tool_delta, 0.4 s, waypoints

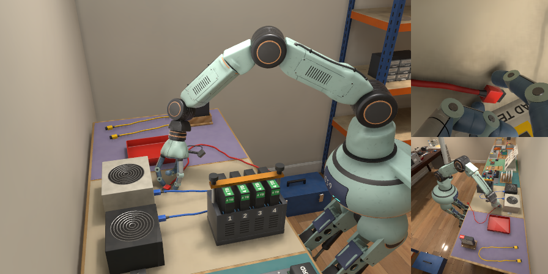R -131 744 998, -17 91 -39, -42 -42 -80, 37, tips 0 28 102, 25 10 150, -21 10 148. Base. Camera 757, -1 49 87, 100 2 0

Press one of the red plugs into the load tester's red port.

R501499501500500500498t500500500i496502498m500502499 B500500500
